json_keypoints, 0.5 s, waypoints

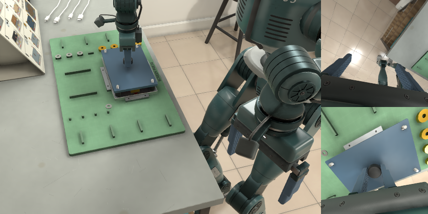R 347 -307 78, 0 0 -100, -52 -85 0, 31. L 489 343 319, 0 0 -100, 0 -100 0, 110. Base. Camera 864 553 842, -44 -57 -70, -81 58 3
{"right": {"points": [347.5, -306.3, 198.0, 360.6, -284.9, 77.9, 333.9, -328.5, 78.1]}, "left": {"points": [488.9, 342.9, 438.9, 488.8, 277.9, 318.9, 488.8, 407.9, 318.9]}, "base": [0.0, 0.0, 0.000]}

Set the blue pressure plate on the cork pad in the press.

{"right": {"points": [347.0, -306.6, 195.3, 364.3, -278.8, 75.2, 329.8, -335.3, 75.4]}, "left": {"points": [488.3, 342.7, 439.2, 488.3, 277.8, 319.2, 488.3, 407.8, 319.3]}, "base": [-0.1, 0.1, 0.000]}
